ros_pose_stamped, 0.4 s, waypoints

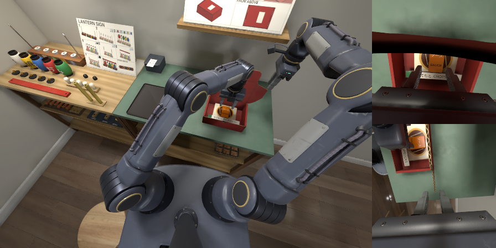R 543 -352 226, -1 7 -100, 98 -21 -3, 24. L 506 -180 100, 0 -1 -100, -21 -98 1, 53. Base. Head 5 60. Camera 40 3 672, 50 4 -87, 9 -100 0
right_pose: {position: {x: 0.5425, y: -0.3519, z: 0.2263}, orientation: {x: -0.776, y: -0.629, z: -0.019, w: 0.032}}
right_gripper: {position: 0.0242}
left_pose: {position: {x: 0.5056, y: -0.1800, z: 0.1002}, orientation: {x: 0.995, y: -0.104, z: 0.000, w: 0.003}}
left_gripper: {position: 0.0535}
base: {forward: 0.0000, left: 0.0000, turn_left: 0.000}
head: {pan: 0.086, tilt: 1.046}

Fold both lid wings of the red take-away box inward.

right_pose: {position: {x: 0.5426, y: -0.3516, z: 0.2264}, orientation: {x: -0.776, y: -0.629, z: -0.019, w: 0.031}}
left_pose: {position: {x: 0.5111, y: -0.1197, z: 0.1661}, orientation: {x: 0.941, y: -0.330, z: 0.042, w: 0.060}}
left_gripper: {position: 0.0473}
base: {forward: 0.0001, left: 0.0000, turn_left: 0.000}
